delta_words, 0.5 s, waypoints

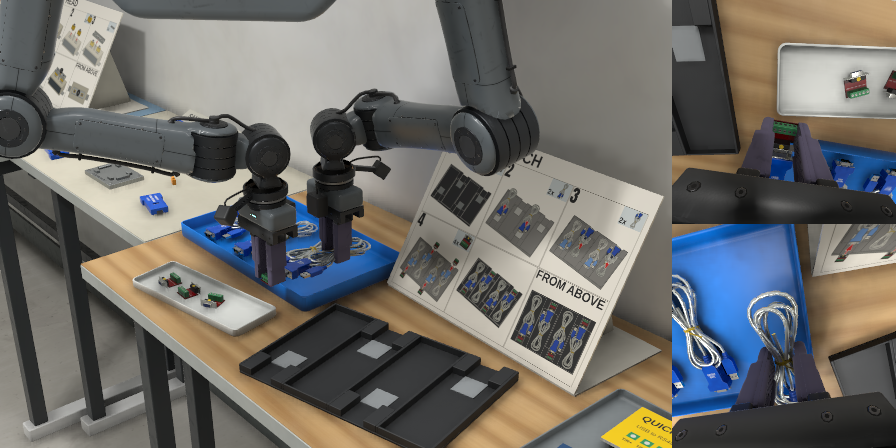R -21 724 1465, -1 100 0, 60 0 -80, 24. L -126 717 1378, -1 100 0, -63 -1 78, 25. Base. Camera 1645, -1 42 91, 100 3 0

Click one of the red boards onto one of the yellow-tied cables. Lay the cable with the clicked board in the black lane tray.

R right 0 close 24 L right 3 down 2 away 3 tipaway 0 close 25 B500500500
